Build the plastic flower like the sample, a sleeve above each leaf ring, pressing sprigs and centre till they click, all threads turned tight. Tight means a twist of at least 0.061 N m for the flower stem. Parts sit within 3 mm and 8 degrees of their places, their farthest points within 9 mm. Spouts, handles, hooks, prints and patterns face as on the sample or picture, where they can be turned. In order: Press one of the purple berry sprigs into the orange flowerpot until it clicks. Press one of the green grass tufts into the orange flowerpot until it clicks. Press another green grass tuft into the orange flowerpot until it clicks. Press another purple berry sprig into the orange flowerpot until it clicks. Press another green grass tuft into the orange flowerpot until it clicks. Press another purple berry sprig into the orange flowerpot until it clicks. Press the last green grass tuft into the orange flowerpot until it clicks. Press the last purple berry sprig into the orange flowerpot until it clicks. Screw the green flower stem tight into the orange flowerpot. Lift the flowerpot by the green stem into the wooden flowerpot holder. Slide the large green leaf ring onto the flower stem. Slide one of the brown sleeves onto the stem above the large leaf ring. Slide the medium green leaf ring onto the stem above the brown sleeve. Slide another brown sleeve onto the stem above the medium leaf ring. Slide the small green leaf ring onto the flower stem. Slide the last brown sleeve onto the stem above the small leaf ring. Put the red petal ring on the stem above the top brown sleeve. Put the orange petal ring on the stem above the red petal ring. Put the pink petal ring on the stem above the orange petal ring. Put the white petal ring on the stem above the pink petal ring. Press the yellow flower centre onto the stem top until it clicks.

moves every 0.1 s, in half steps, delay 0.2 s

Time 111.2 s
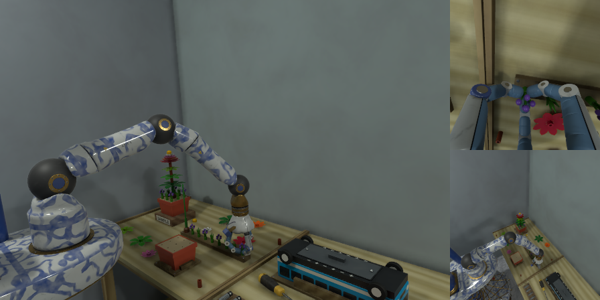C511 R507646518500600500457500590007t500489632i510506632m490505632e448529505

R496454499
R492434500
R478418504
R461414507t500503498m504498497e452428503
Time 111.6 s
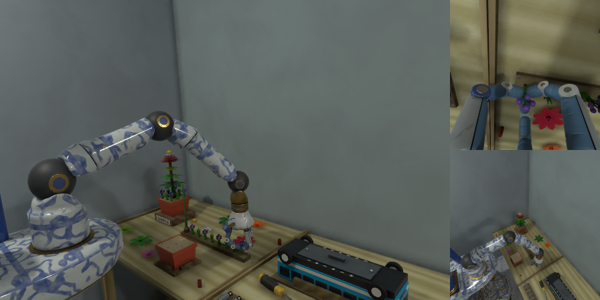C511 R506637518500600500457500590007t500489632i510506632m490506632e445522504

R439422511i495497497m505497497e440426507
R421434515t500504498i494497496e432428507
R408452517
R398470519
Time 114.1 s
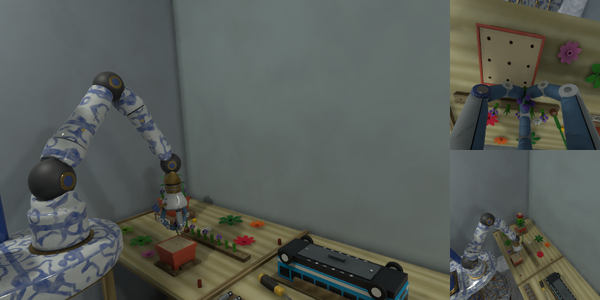C511 R448625528499600501457499590006t500489632i510506632m490506632e410494509

R500510498
R498508500
R500510500
hold
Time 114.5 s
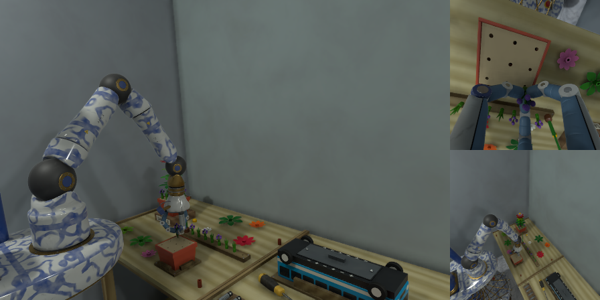C511 R448628528493600500449496586006t500489632i510506632m490506632e415496509

hold
hold
R500504500t500505497i492494493m508495494
R500512500t500511493i484490486m515491487
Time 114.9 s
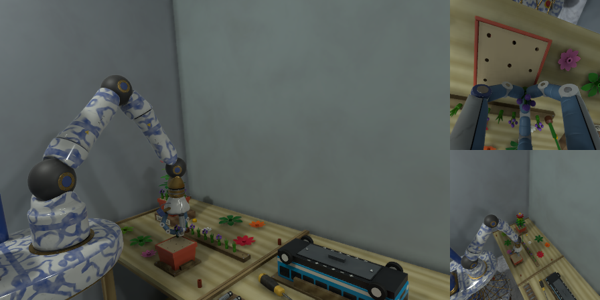C511 R448629528493600500449496586006t500489632i510506632m490506632e415497509

R500516500t500518486i476486475m523487476
R500518498t500519485i475486474m524486475
R500522498i475485474
R498526498t500519485i475486475
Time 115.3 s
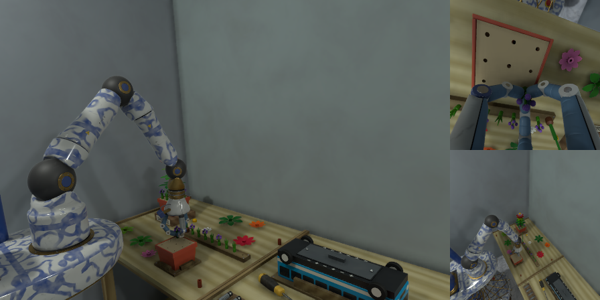C511 R448630528493600500449496586007t500490632i511506632m490506632e416498510

R498526498
R498524498t500515490i480488483m520488483
R498516498t500505497i492495495m508495495
R498506498t500499500i500500501m500500501
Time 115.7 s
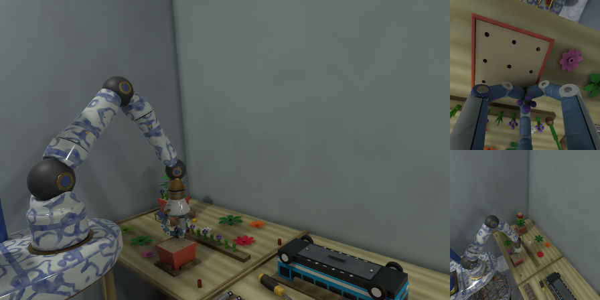C511 R448631528493600501449496586007t500490631i511506631m490506631e417498510

R498502498t500498500i501500500m499500500
R498500498t500498500i502501500m498501500
R500498498t500497500i503502500
Rt500494500i505503500m495503500
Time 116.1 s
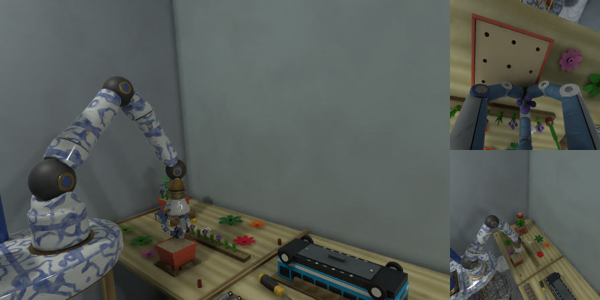C511 R448630528493600500449496586010t500488631i511506631m489507631e416498509

R500498500t500490501i507504501m491506501
Ri506504501m492505501
Rm495503501
Rt500498501i502502501
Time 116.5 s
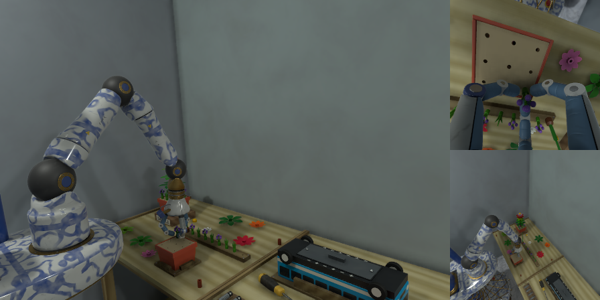C511 R448630528493600500449496586026t500479632i518510632m482511632e416497509

Rt500502501i499499501m502498501
R500490500t500504500i498498499m502498499
R500478500t500508496i492495495m508495495
R500464500t500501499i498499499m502499499
R502452500t500498501i501501501m500500501
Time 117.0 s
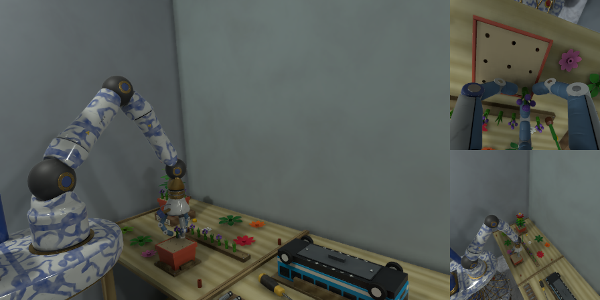C511 R448629528493600500449496586025t500480632i518510632m482510632e415496508

R511446502i503502503m499501502
R524448499500500498500e481480487
R548470497500502498500
R568490495500504498500
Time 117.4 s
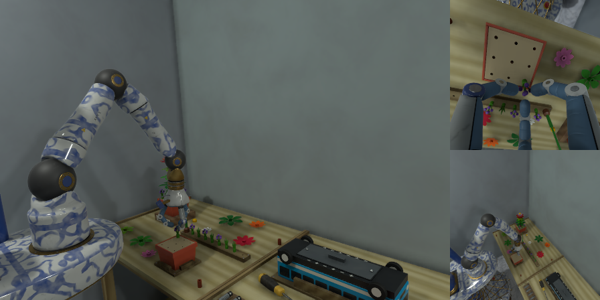C511 R449619528493600500449496586024t500480633i517510632m483510633e411491505

R588508494499506496500
R597520494499506496500
R599530494499506496500
R598538492501506496500
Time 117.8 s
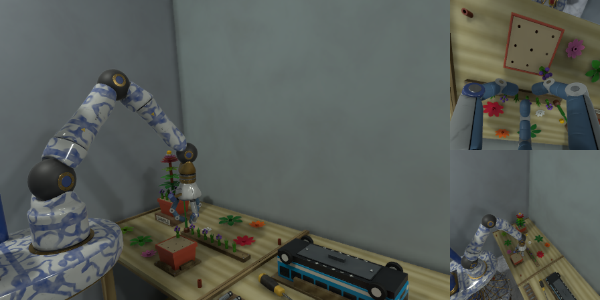C511 R465617527495600500451498587025t500480633i518510633m482510633e420496506

R596542492501504494500e557562512
R592544493501504494500
R582546495501504494500
R568544495501504496500
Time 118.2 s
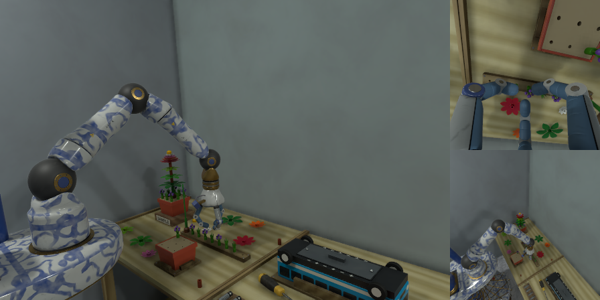C511 R486626525497600500455499589025t500480633i518510633m482510633e432509508

R547536499
R527528501500502498500
R510518500
R502510500
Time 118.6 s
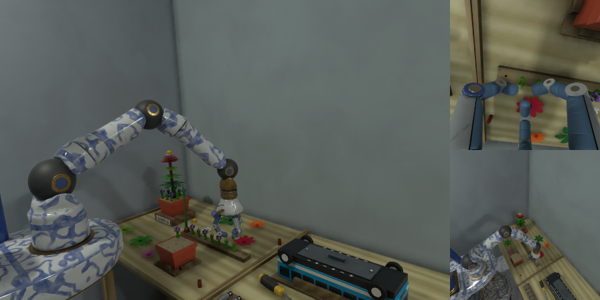C511 R499634525499600500457500590025t500480633i518510633m482510633e440520508

R500504500502500498500
hold
hold
hold
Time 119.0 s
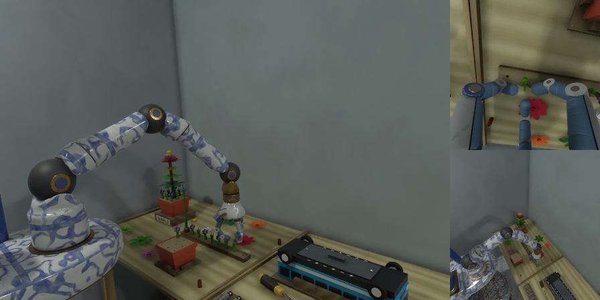C511 R499636525500600500457500590025t500480633i518510633m482510633e440520508

R498510500
R498520500
R500528500
R500530500
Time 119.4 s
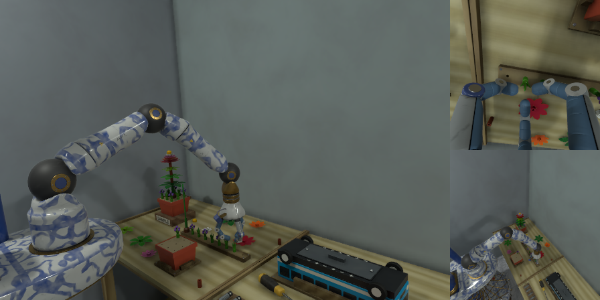C511 R499637525500600500457500590025t500480633i518510633m482510633e441522508

R500530500
R500526500
R500516500
R498508500t500503500i497498500m503498500
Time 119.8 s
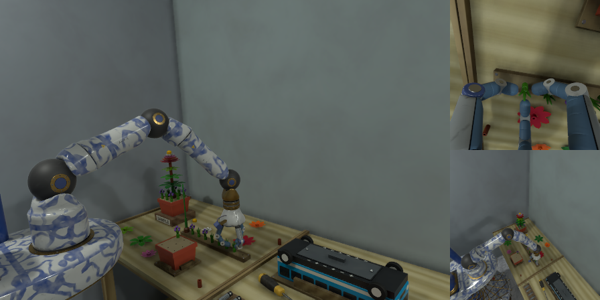C511 R499644525500600500457500590025t500480633i518510633m482510633e443526509

R500502500t500506500i495497500m505497500
R500502500
Rt500504500i495497500m505497500
Rt500504500i495497500m505497500
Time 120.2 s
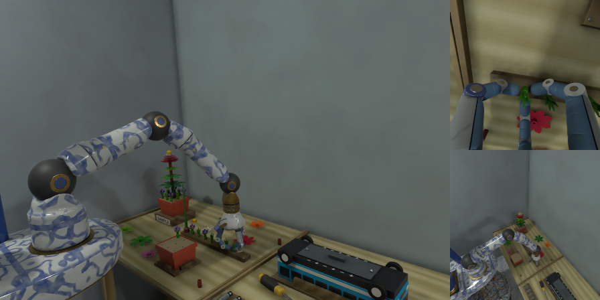C511 R499645525500600500457500590018t500483633i515508633m486509633e443527509

Rt500504500i495497500m505497500
Rt500504500i495497499m505497499
Rt500501499i497499498m502498498
Rt500502497i495497495m505497495
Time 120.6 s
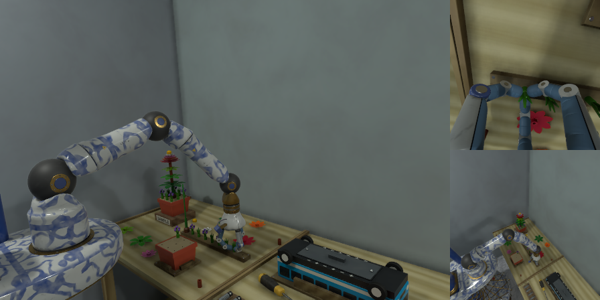C511 R499646525500600500457500590008t500488633i510506634m490506634e443527509

Rt500504496i493496494m507496494
hold
hold
R500490500
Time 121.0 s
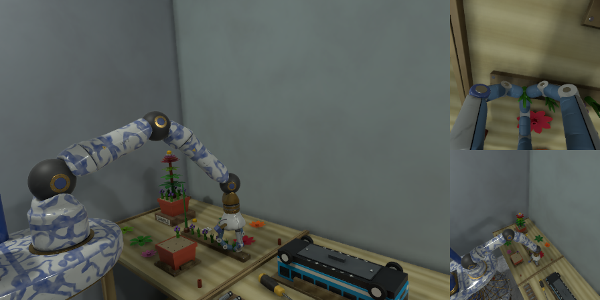C511 R499646525500600500457500590007t500487632i510505633m490505633e443527509

R500476498
R498454498e484468501
R493436497e474454501
R478420494
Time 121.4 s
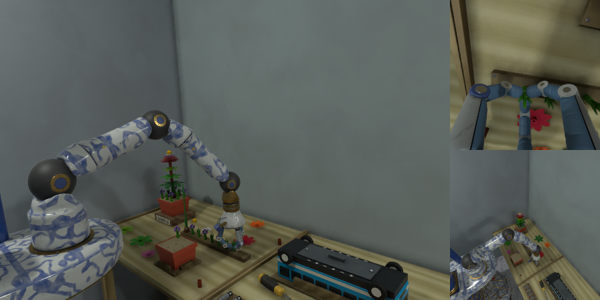C511 R499642525500600500457500590007t500488632i510505633m490505633e441523509

R463416487
R441426481
R422440476500498500500
R409460470
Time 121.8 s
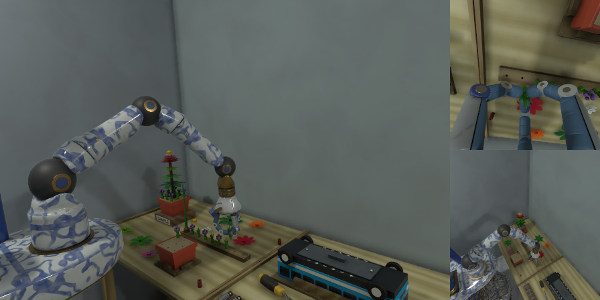C511 R494626523501600500457500590007t500488632i510505633m490505633e433507506

R400476468498498502500
R398494466498496502500e448452485
R402506468
R411516470498498502500
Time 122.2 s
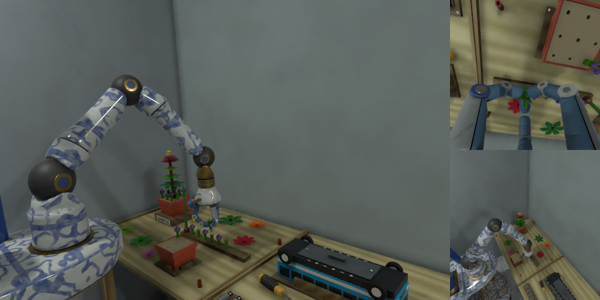C511 R474618517501600501456500590007t500488632i510505633m490505633e421493502

R426522473498498502500
R450524483
R472522491
R487516496
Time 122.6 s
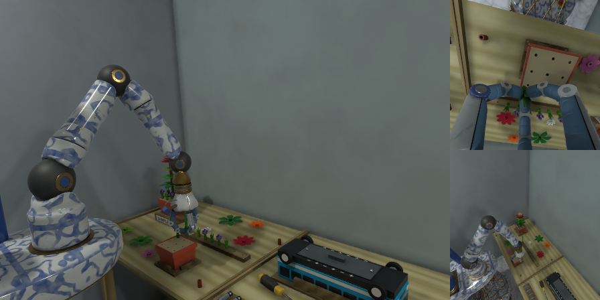C511 R457622510501600500454500589007t500488632i510505633m490505633e417489499

R496508499
R500504500
hold
hold
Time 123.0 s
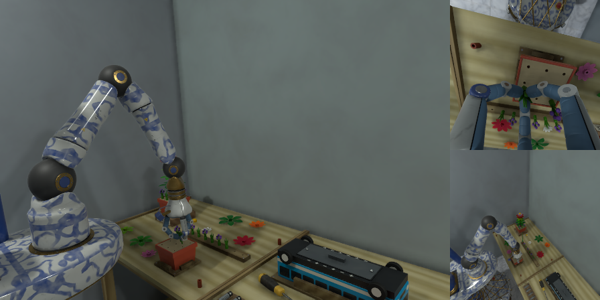C511 R454625510500600500454500589007t500488632i510505633m490505633e418490500

hold
hold
R502506500502494510500
R502512500503490518500
R502514500503492514500
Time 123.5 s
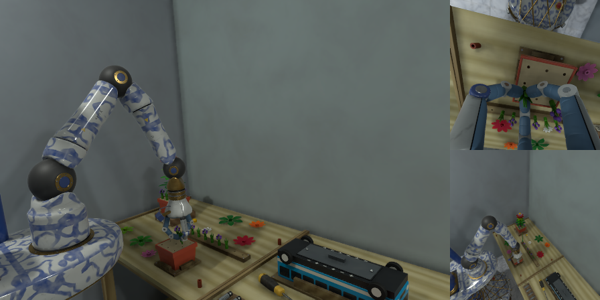C511 R454626510497600501452498588007t500488632i510505633m490505633e420491500

R500510498
R500508500
R500508500
R500506500
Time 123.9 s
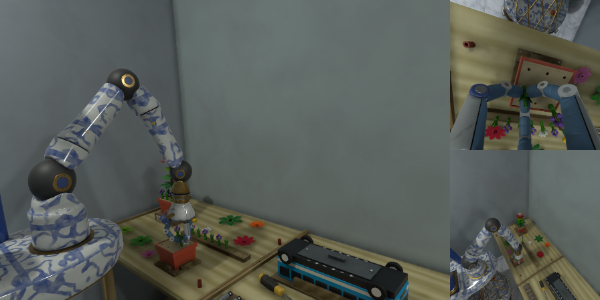C511 R454628510491600501450494586007t500488632i510505633m490505632e424493499

hold
hold
R500506500t500506496i492495494m509495493
R500512500t500512491i484491486m516491485
R500516500t500519485i477486476m524486475
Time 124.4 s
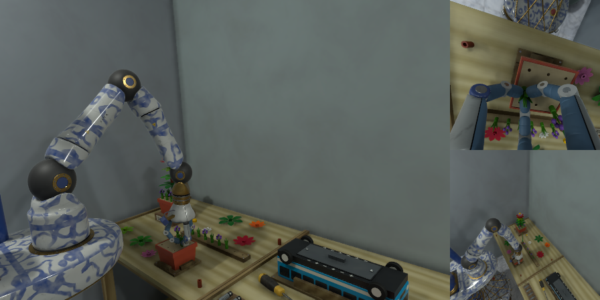C511 R454629510491600501450494586007t500488632i510505633m490505633e425494499

R500516498t500519484i475486474m525486474
R500522500t500519485
R500526498
hold
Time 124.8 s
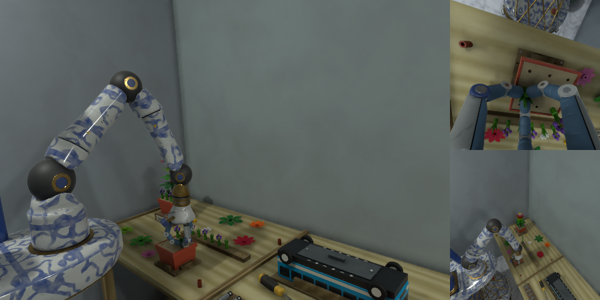C511 R454630510492600502450494586007t500488631i510506632m490506632e426495499

R500524500t500514490i480488483m520488483
R500514500t500505497i492495495m508495495
R500504500t500499501i500500501m500500501
R500500500t500498500
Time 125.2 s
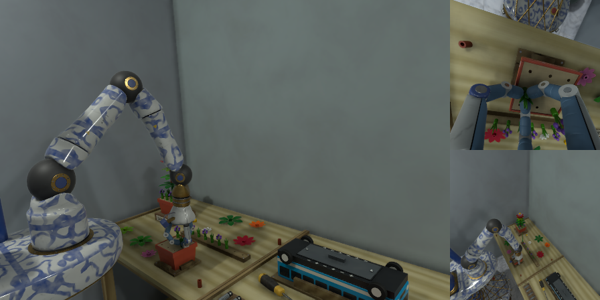C511 R454631510492600502450494586007t500488631i510506631m490506631e426495499

R500498500t500498500i502501500m498501500
Rt500497500m498501500
Rt500494500i506504500m494503500
Rt500495501m494503501
Ri505503501
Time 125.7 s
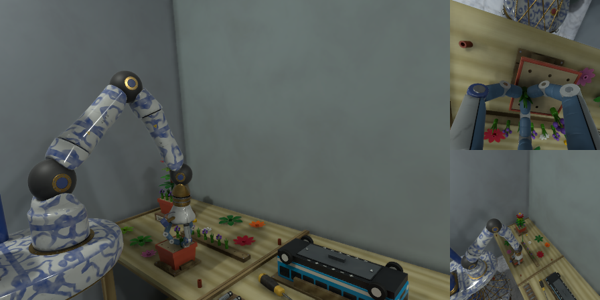C511 R454630510491600501450494586012t500485631i512507631m489507631e426495499

R500498498t500498501
R500490500e489494504
R500480500
R498468500
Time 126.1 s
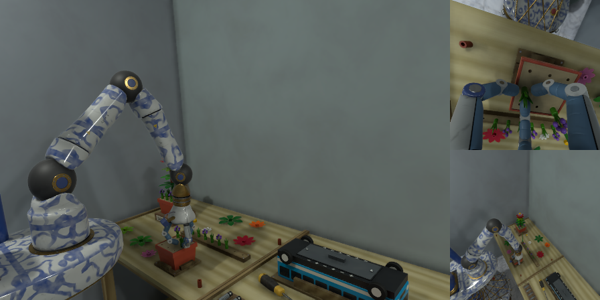C511 R454630510491600501450494586023t500480632i517510632m483510632e425494499

R502460502
R516462509
R534472520500498498500
R555488530499496496500
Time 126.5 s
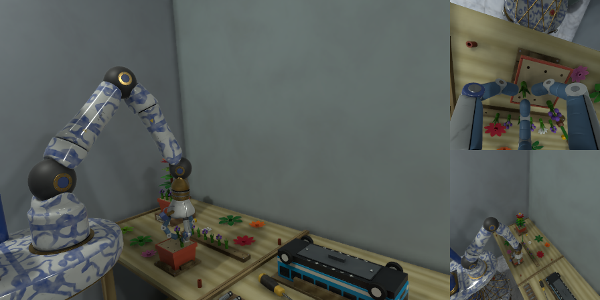C511 R455623510492600502450494586024t500480632i517510632m483510632e421490498

R571500540499494494500
R584510547499494494500
R589516550499494494500e533554534
R589524550501494494500e535562534
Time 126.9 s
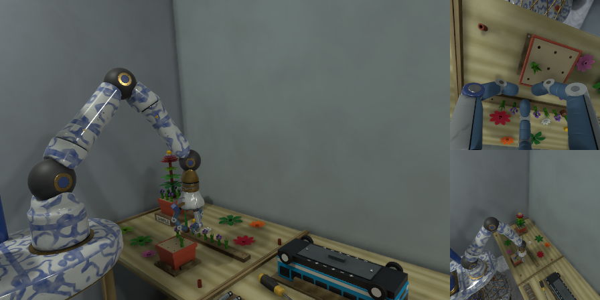C511 R467621517494600500447497585024t500480632i517510632m483510632e424496502

R585532549501494494500
R573542541501496494500
R559546534501496494500
R537544522
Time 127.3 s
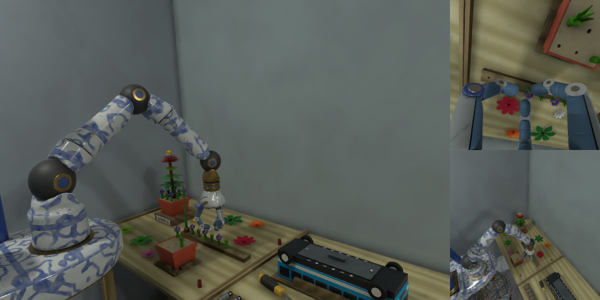C511 R487628529498600499443499582024t500480632i517510632m483510632e432510509

R516536509
R505524503502500498500
R502510502
R500504500
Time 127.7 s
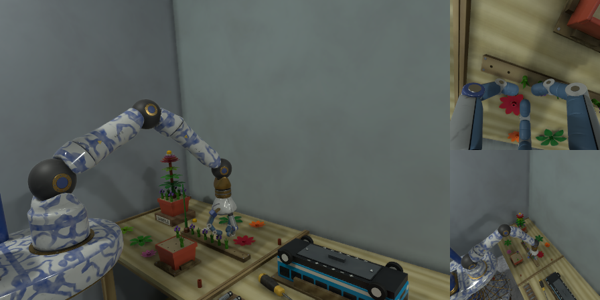C511 R492635532499600500442500582024t500480632i517510632m483510632e437518511

hold
hold
hold
R498510500
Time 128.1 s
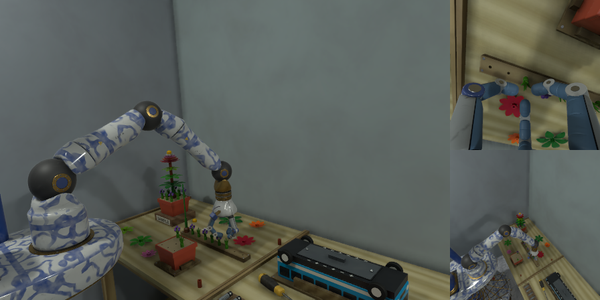C511 R492636532500600500442500581024t500480632i517510632m483510632e437518511

R498520500
R498528500
R500532500
R500532498
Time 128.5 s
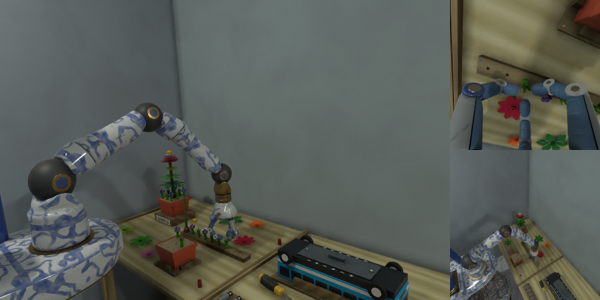C511 R492639532500600500442500581024t500480632i517510632m483510632e438521511

R500526498
R498518500
R500508500t500503500i498499500m502499500
R500504500t500505500i496498500m504498500
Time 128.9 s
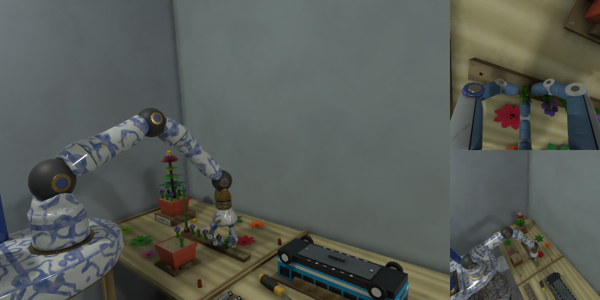C511 R492645532500600500442500581024t500480632i517510632m483510632e439524511

Rt500505500
Rt500504500i496498500m504497500
Rt500504500i496497500m504497500
Ri496497500m504497500
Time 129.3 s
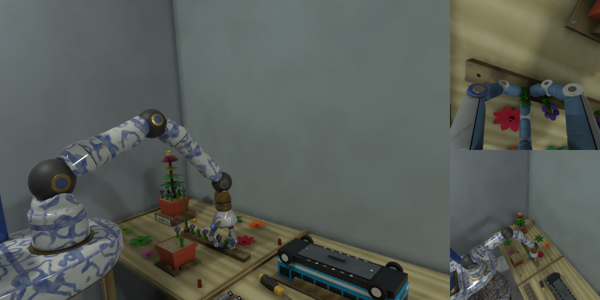C511 R492646532500600500442500581015t500485632i514508632m487508633e440525511

Rt500504500i496497500m504498500
Rt500499500i496498500m500500499
Rt500501499i498499498m502499498
Rt500503497i496498496m505497496
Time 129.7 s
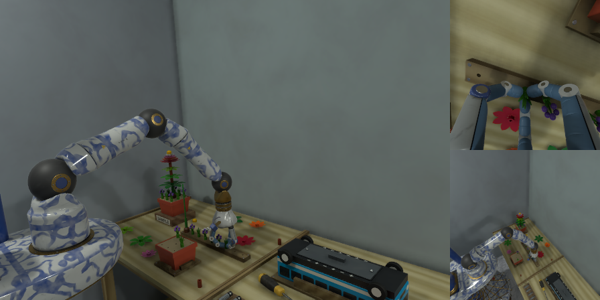C511 R492646532500600500442500581009t500488633i510506633m489506633e439525511

hold
Rt500503498
R502492500i497499499
R500480500
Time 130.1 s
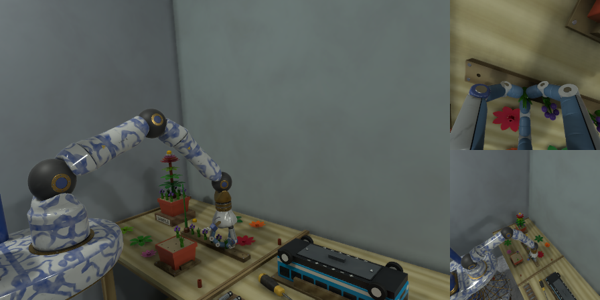C511 R492646532500600500442500581008t500488632i510506632m490506632e439525511

R498462498e486474501
R496444499e479462498
R485432497e472448493
R474424493i497497498e466436490
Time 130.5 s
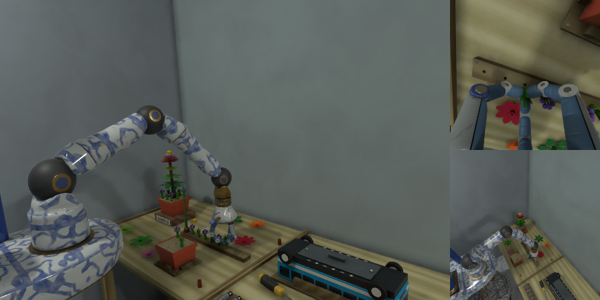C511 R492638532500600500442500581007t500488632i510506632m490506632e437519511

R455428488i496497497m504497497e457432488
R440440485t500504498i495497496e451432487
R423456482i495497496m505496497e446436486
R415472479e448444485
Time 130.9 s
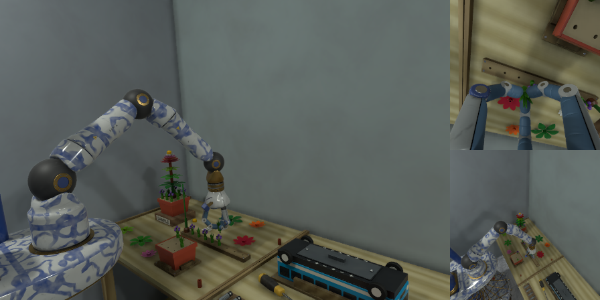C511 R483624529500600501442500581007t500488632i510506632m490506632e428505508

R410488478i495496496e453454487
R412500478e459464489
R423510482e468476494
R436516486500498502500e479486498
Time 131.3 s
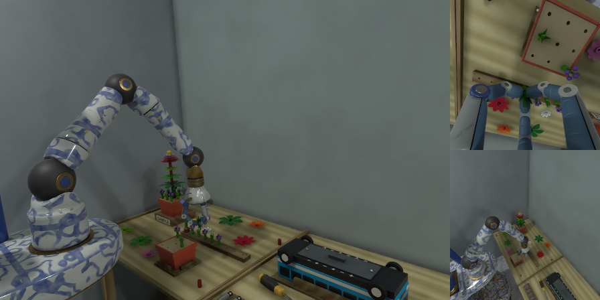C511 R465620525501600500442500581007t500488632i510506632m490505632e418494505

R457520488e492496500
R474518493e500502502
R489514496498500500500e503506504
R498508500
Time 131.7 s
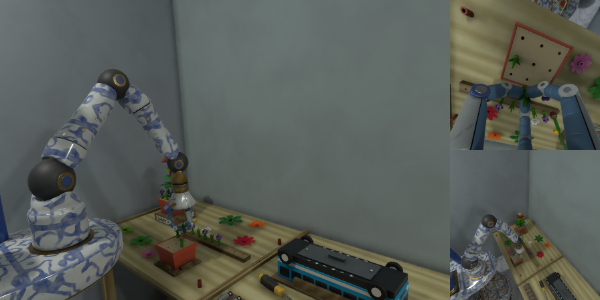C511 R455624522500600501441499581007t500488632i510506632m491505632e415493505

R500504500
hold
hold
hold
hold
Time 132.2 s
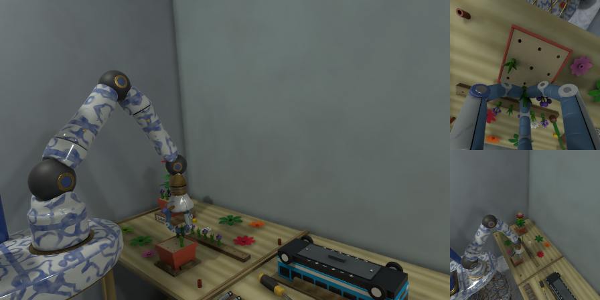C511 R454625522500600500441500581007t500488632i510506632m491505632e415493505

R502506500501504508500
R502512500503506516500
R502514500502506512500
R500510500501502504500
R498508500
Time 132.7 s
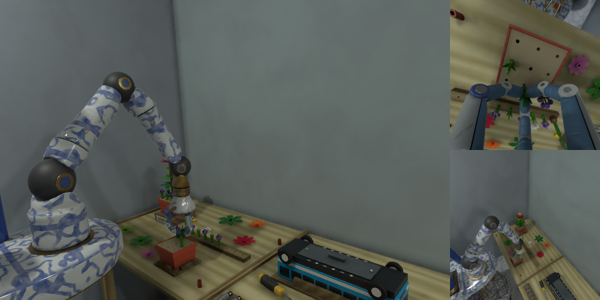C511 R454627522493600501444495583007t500488632i510506632m491505632e420495505

R500508500
hold
R500502500
hold
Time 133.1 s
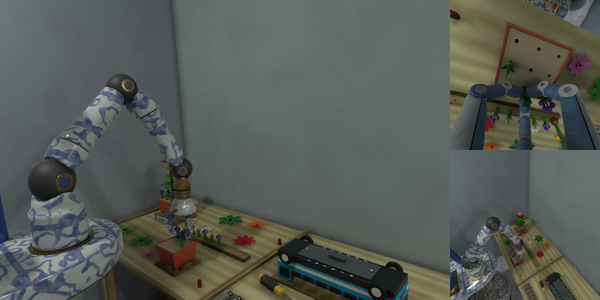C511 R454629522493600501444495583007t500488632i510506632m491505632e421496505

hold
R500504500t500506496i493494494m506494495
R500510500t500512491i485490486m514490487
R500516500t500519484i478486476m522486477
R500518498i477485475m523485476
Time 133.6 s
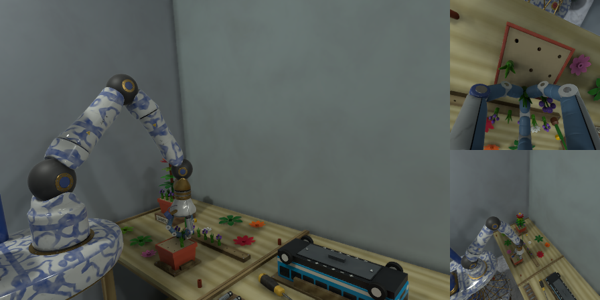C511 R454630522493600501444495583007t500488632i510505632m491505632e421497506

R500524500
R500526500i476486475m524486475
R500526498i476486476
R500524500t500515490i480489483m520489483
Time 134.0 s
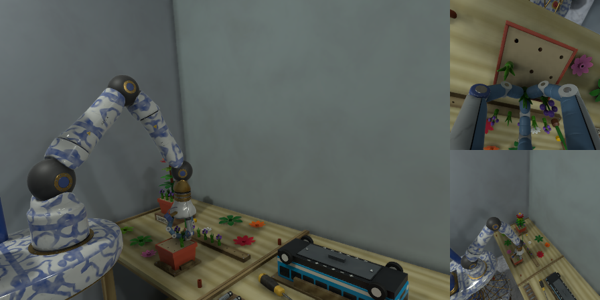C511 R454631522493600502444495583007t500488631i510506631m490506631e422498506

R500514500t500505498i492495496m508495496
R500504500t500499501i500499501m500499501
R500500500t500498501i501500501m499500501
R500500500t500497500i502501500m498501500
